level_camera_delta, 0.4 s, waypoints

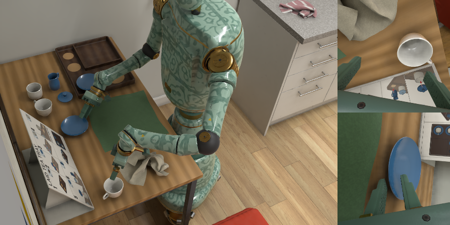R -322 1515 1365, -43 61 -67, -32 -79 -52, 25. L -123 1403 1001, -26 96 5, -21 -1 -98, 110. Base. Camera 2301, 5 73 68, 100 -6 0

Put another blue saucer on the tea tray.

R493502490500501500475 L500500500 B500500500
